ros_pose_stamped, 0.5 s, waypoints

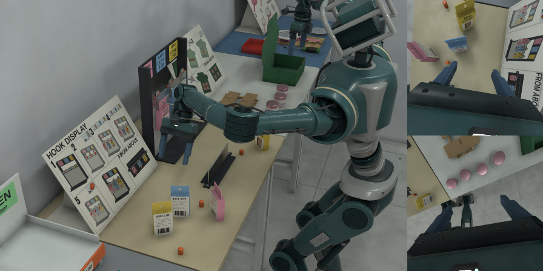R 361 -313 304, 6 1 -100, 0 -100 -1, 110. L 454 448 161, -3 42 -91, 100 7 0, 79. Base. Camera -327 1545 1056, 45 -73 -52, -85 -52 1
right_pose: {position: {x: 0.3613, y: -0.3126, z: 0.3039}, orientation: {x: -1.000, y: 0.002, z: -0.030, w: 0.003}}
right_gripper: {position: 0.1100}
left_pose: {position: {x: 0.4544, y: 0.4481, z: 0.1614}, orientation: {x: -0.666, y: -0.714, z: -0.146, w: 0.158}}
left_gripper: {position: 0.0787}
base: {forward: 0.0000, left: 0.0000, turn_left: 0.000}

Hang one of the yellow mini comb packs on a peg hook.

right_pose: {position: {x: 0.3613, y: -0.3127, z: 0.3042}, orientation: {x: -1.000, y: 0.002, z: -0.030, w: 0.002}}
left_pose: {position: {x: 0.4019, y: 0.5839, z: 0.1431}, orientation: {x: -0.413, y: -0.884, z: -0.094, w: 0.198}}
base: {forward: -0.0001, left: 0.0000, turn_left: 0.000}
